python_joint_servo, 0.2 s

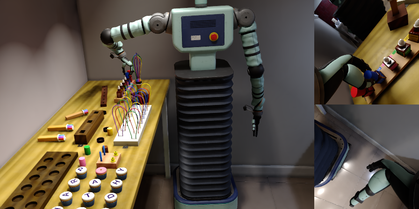R joints -11 13 0 45 34 -51 17, 55 -335 555, -67 24 -70, 64 -27 -72, 81, tips 13 -10 103, 18 89 104, 3 90 105. L joints 3 79 -24 90 131 -86 -79, 296 476 922, 4 18 -98, 17 97 19, 19, tips 13 -23 104, 20 -55 105, 6 -55 105. Torso joints 370. Base. Camera -1944 196 1588, 93 4 -37, 2 -100 -6
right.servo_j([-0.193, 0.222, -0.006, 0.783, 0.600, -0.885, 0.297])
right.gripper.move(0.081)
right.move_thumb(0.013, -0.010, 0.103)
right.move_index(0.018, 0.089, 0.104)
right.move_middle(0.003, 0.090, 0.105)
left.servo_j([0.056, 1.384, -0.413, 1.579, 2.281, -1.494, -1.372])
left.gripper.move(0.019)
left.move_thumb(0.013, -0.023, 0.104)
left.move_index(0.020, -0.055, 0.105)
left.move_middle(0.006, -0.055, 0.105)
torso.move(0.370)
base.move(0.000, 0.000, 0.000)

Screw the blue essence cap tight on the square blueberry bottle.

left.servo_j([0.166, 1.342, -0.481, 1.555, 2.285, -1.754, -1.589])
left.gripper.move(0.004)
left.move_thumb(0.014, -0.034, 0.101)
left.move_index(0.019, -0.047, 0.103)
left.move_middle(0.005, -0.049, 0.103)
